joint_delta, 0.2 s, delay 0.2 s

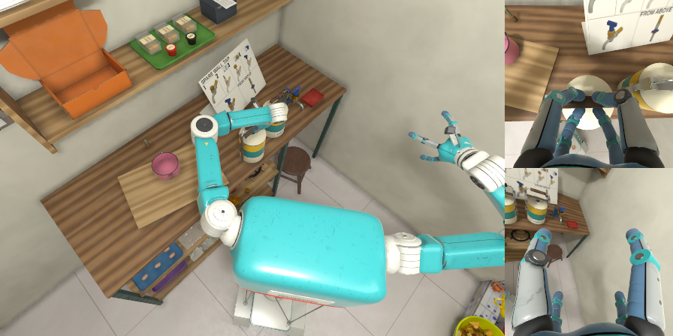R joints 41 95 21 130 -84 83 -39, 369 -333 577, 84 21 -50, 17 -98 -12, 126, tips 0 -73 123, 72 0 123, 0 72 123, -72 0 123. L joints 86 44 -79 90 -118 98 71, 568 248 260, 35 45 -82, 91 5 42, 19, tips 0 15 121, 17 0 122, 0 -17 122, -17 0 122. Torso joints 532. Base. Camera -210 153 1252, 48 6 -87, 16 -99 3

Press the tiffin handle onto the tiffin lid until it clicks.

R498497504501499503500500 L504500503500503505497485t500472478i460500463m500541462r540500463 B500500500
